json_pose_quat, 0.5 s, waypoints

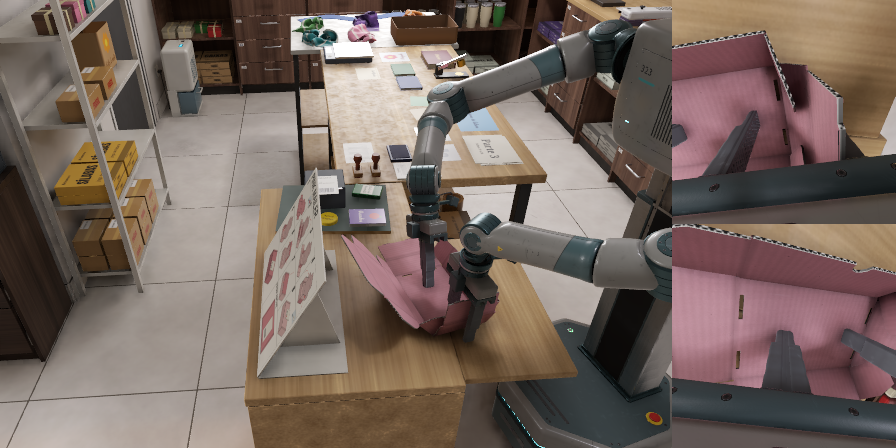R 655 -32 16, 6 38 -92, -2 93 38, 0. L 652 121 14, 5 -2 -100, 1 100 -2, 69. Base. Camera 1201 865 938, -26 -77 -58, -94 33 -1
{"right": {"position": [0.655, -0.032, 0.016], "rotation": [0.031, -0.003, 0.981, 0.192], "gripper": 0.000}, "left": {"position": [0.652, 0.121, 0.014], "rotation": [0.026, 0.005, 1.000, -0.008], "gripper": 0.069}, "base": [0.000, 0.000, 0.000]}

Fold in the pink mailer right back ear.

{"right": {"position": [0.670, -0.124, 0.043], "rotation": [0.032, 0.000, 0.984, 0.174]}, "left": {"position": [0.653, 0.122, -0.001], "rotation": [0.027, 0.004, 1.000, 0.009], "gripper": 0.070}}
